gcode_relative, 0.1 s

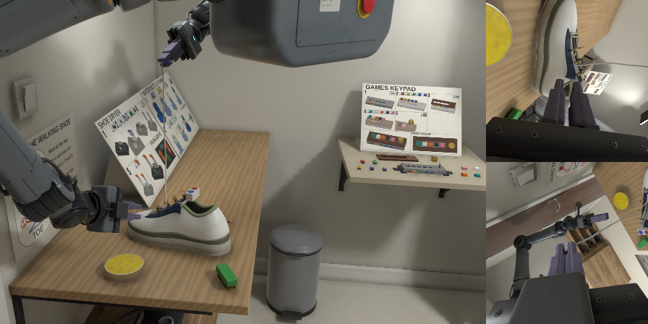R 490 -43 455, -26 85 -46, -5 -48 -87, 5. L 305 177 156, 30 -84 -45, 32 -36 88, 12. Base. Camera -542 642 648, 68 -64 -36, -68 -73 3

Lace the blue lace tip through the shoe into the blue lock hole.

T1 G91 G1 X-10.5 Y17.3 Z1.9 A1.5 B-1.4 C2.0 S2.4
T2 G91 G1 X-4.3 Y5.7 Z0.2
